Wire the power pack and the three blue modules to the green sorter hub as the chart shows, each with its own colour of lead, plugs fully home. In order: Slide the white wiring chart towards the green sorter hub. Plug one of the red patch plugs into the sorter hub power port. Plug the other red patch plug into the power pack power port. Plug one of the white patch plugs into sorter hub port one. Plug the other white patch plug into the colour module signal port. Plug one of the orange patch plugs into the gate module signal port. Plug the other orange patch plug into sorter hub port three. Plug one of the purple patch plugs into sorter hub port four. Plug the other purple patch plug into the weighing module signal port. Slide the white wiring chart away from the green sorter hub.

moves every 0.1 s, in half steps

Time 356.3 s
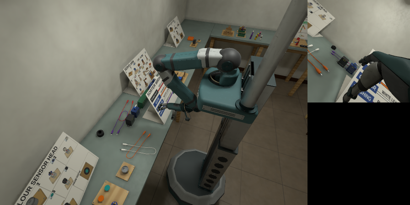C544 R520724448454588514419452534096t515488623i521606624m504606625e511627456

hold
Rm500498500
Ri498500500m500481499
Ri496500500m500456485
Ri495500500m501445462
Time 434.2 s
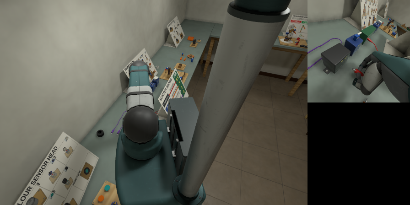C544 R472755453473595485530523593000t517537605i519557607m507545562e483612416

R500482498436518501500
R500482498438518499500
R496488499448516496500
R492498502460512497500
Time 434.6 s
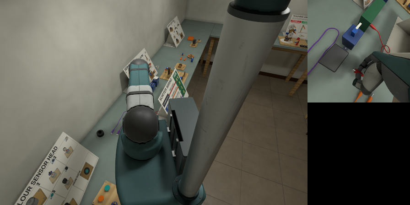C544 R472751451469581451541558570000t517537605i519556607m507545562e482612416

R484514504475508498500
R479522507489504499500
R485518506
R495506503500500500500
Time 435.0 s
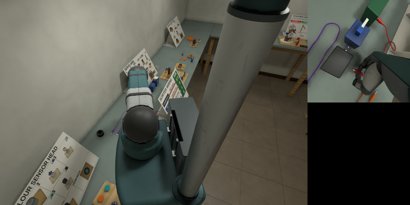C544 R468754452468576443544565562000t517537605i519556607m507545562e481620415

R500500500
hold
hold
hold
R493502504498498500500
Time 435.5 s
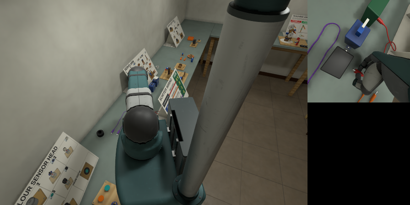C544 R468754452468576443544565562000t517537605i519556607m507545562e480620415

R487502505494498499500
R483502508494498499500
R484502510494498499500
R487500507
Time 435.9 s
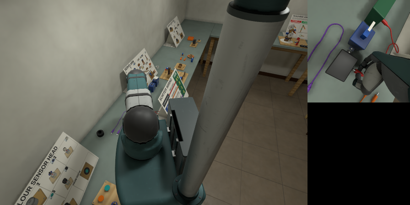C544 R465755453469573439544568559000t517537605i519556607m507545562e479625414

R489500505
R490500502
R491500504
hold
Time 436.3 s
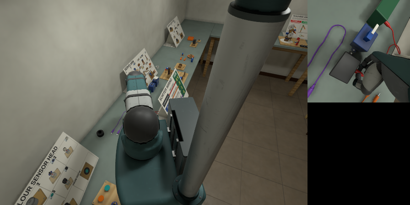C544 R463755454470573439544568559000t517537605i519556607m507545562e478626414

hold
Rt504517491i505480484
hold
hold
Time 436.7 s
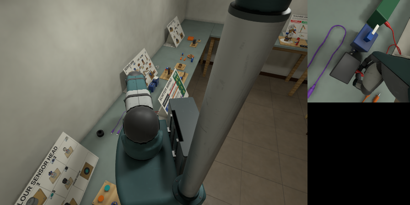C544 R463755454470573439544568559000t517537605i519556607m507545562e478626414

hold
hold
R490500502500500500500
R483500506
R479498507
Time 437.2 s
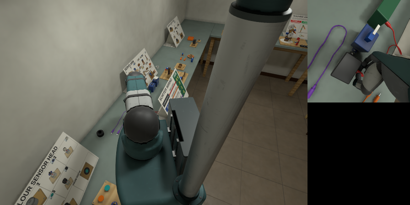C544 R463755454469573439544568559000t516537605i519556607m507545562e477627414

R478498510
R480498509
R488500503
R494500501t505518489i504481487
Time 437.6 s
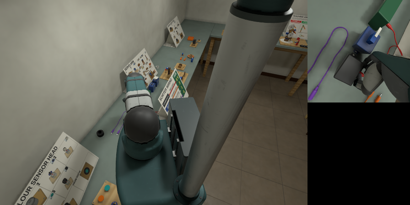C544 R461755455469573439544568559000t515537605i519556607m507545562e476628413

R498500500
R500500500
hold
hold
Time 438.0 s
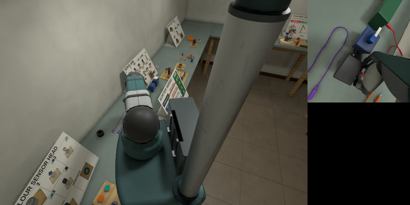C544 R461755455470573439544568559000t516537605i519556607m507545562e476627413

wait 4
R500502500
R501502498
hold
hold
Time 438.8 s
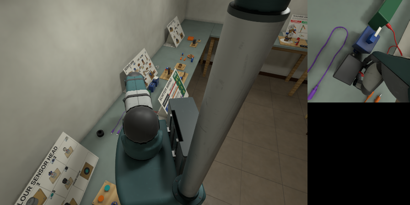C544 R462755455470573439544568559000t516537605i519556607m507545562e477627413

hold
Rt502510495i502490494
Rt499500500i500499500
Rt500498500i500502500
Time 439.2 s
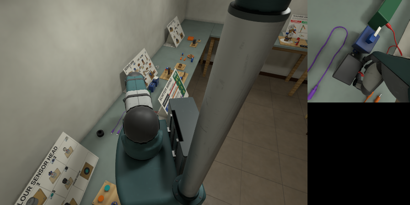C544 R462755455470573439544568559000t516536605i520557608m507545562e477627414

R500500500t500496500i498503499
Rt500492501i499508499m500499503
Rt501491502i499509500m500499507
Rt501496501i498506500m500498507
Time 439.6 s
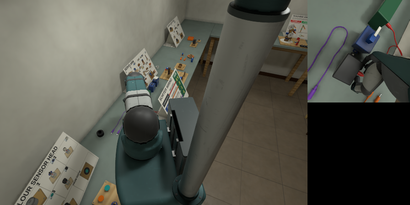C544 R462755455470573439544568559012t516527606i519566607m507543567e477627413

Ri498501500m500500506
R505490503500502500500i499499500m500500505
R517474510500504500500
R527460510500506500500
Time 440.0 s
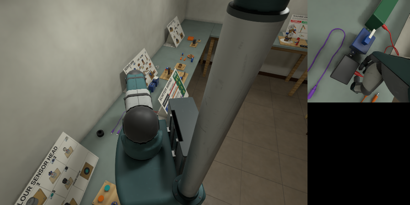C544 R464751456468573439545568558012t517528606i517566607m507543573e478625414

R531456499500508500500m500500501
R523464494
R511482495
hold
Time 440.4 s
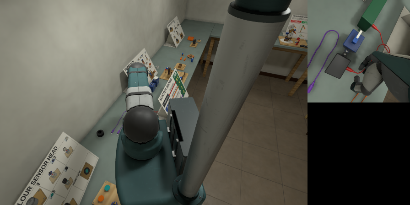C544 R468745455467573441547568557011t517528606i517566607m507543574e481616416

hold
hold
hold
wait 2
R500486484504496501500t500498500i500502500
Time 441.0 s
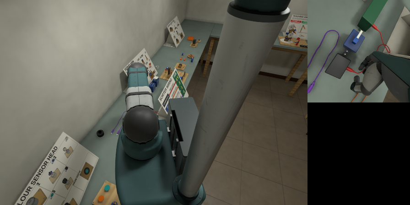C544 R468745455467573440547568557011t517528606i517566607m507543574e480616416

R497472464513490503500
R490472436524478504500
R483484416530470505500
R476508405536466503500
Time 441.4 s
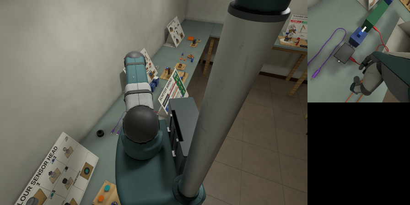C544 R466741443473581448536559573014t517526606i517568607m507543574e478600416

R470530404540464504500
R468540405542464504500
R464538406542464504500
R463532408542464504500
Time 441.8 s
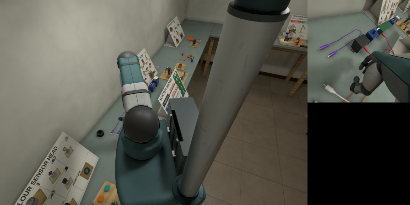C544 R460748424482593469512534593014t517526606i517568607m507543574e470602415

R462526415538466505500
R469520433530474505500
R477514456519484503500
R486508479511492503500
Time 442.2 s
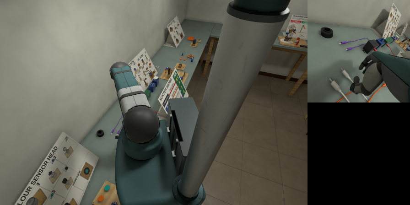C544 R455753411484598487492512599014t517526606i517568607m507543574e461613412

hold
hold
hold
hold
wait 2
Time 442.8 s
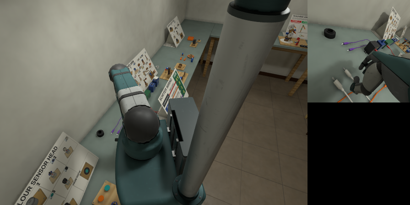C544 R454753410484598488491510599014t517526606i517568607m507543574e460614411

R489514499500496500500
R477528498500492500500
R474536496500492500500
R477540498500494500500
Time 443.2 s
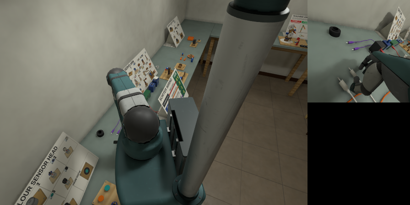C544 R450759409484598488486510599014t517526606i517568607m507543574e457619410

R485536498500496500500
R496528499
R500514500
R500504500
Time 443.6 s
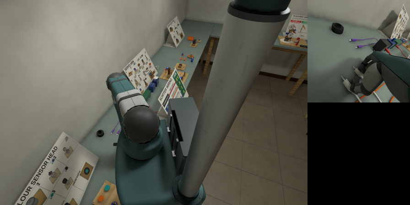C544 R449764409484598487485510598014t517526606i517568607m507543574e456624408

hold
hold
Rt500505501i500496501
hold
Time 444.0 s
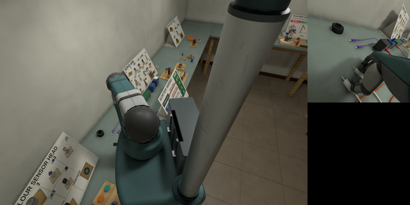C544 R448764409484598487485510598011t517528607i517566607m507543574e456624408

Rt501504500i500496500
Rt501503499i501495500
Ri501495500
Rt501502500i501495500
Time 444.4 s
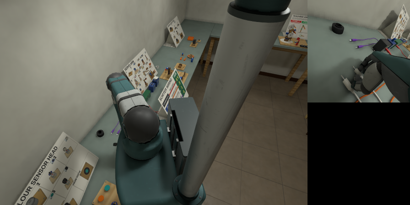C544 R448764409484598487485510598005t518532606i518560608m507543574e456624408

Rt500502500i500495500
Rt500503500i500495500
Rt500502499i500497499
Rt501511494i502491494m500500498
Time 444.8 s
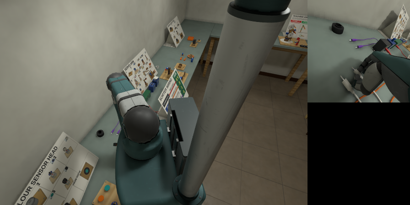C544 R449764409484598487485510598002t517533606i519557608m507543574e456624408

Rt503519488i504484488m500500497
Rt503520487i504482487m500500497
Rt503519489i504481487m500500497
Rt503520489i504480487m500500497
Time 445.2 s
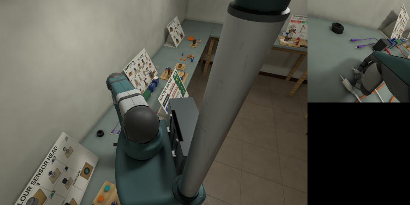C544 R449764409484598487485510598000t518536605i519556607m507543570e456624408

Rm500500497
Rt503520488i504480486m500500497
hold
R500492500t503520487m500500497
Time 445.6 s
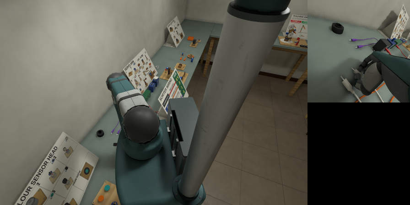C544 R449764409484598487485510598000t517536605i519555608m507543566e456624408

R500476500
R500458500
R498444499498500499500i504480485m500501498
R496430499493498498500
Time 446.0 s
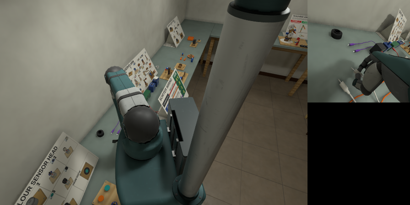C544 R448754409485598486485512598000t517536605i519555608m507544564e455616409

R492416500490498494500
R490404500486496493500
R487392499482496492500
R485384498479496491500
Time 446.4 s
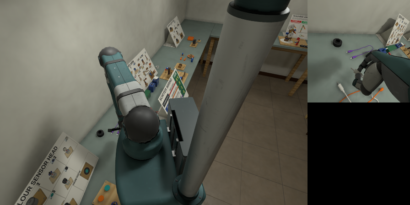C544 R447733409490596476483523596000t517536605i519555608m507544563e454593408

R483378498477496489500
R484378500477496489500
R484376500477496489500
R483376498476494487500
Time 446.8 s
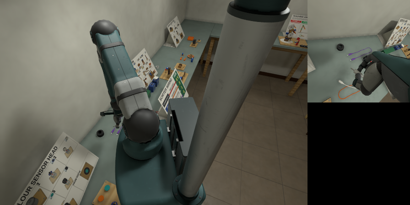C544 R444706408498592461483538591000t517536605i519555608m507544563e457563397

R483376498476494487500
R483376498476496487500
R484378500479496489500
R485380499481496490500
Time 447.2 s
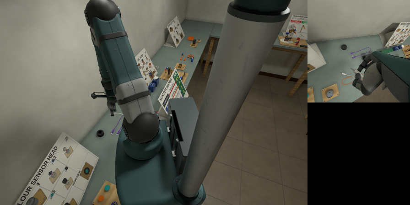C544 R441680407507585447484553583000t517536605i519555608m507544563e463542381

R490384500485496491500
R492390500488498493500
R494394501491498496500
R496400501495500497500
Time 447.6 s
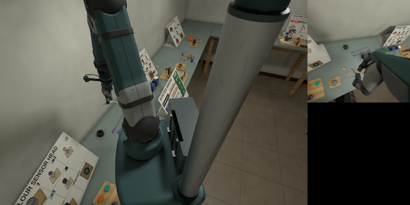C544 R440657407511581442485559579000t517536605i519555608m507544563e470531367

R498408500495500497500
R499418502
R499430502
R498448500t504520488i504480484m500501500
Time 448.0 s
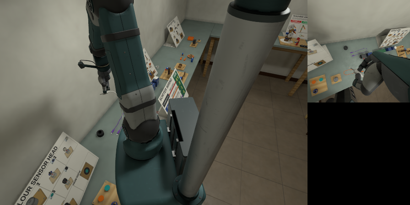C544 R440641407511580441485560579000t517536605i519555608m507544563e475526356

R500462500
R500476500
R500490502500500500500
hold
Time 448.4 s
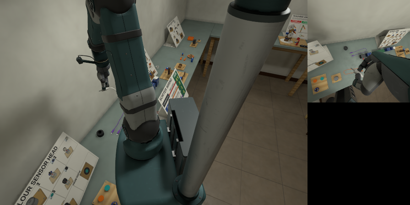C544 R440637407511580441485560579000t517536605i519555608m507545563e477525353

hold
hold
hold
hold
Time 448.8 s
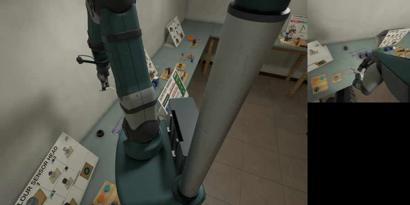C544 R440637407511580441485560579000t517536605i519555608m507545563e477525354

hold
hold
hold
hold
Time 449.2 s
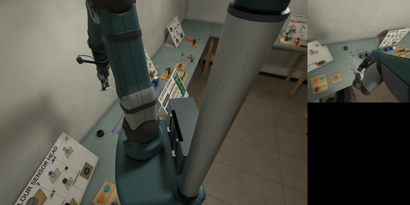C544 R440637407511580441485560579000t517536605i519555608m507545563e477525354

hold
hold
hold
hold
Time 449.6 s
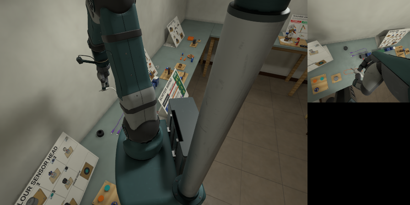C544 R440637407511580441485560579000t517536605i519555608m507545563e477525354

hold
hold
hold
hold
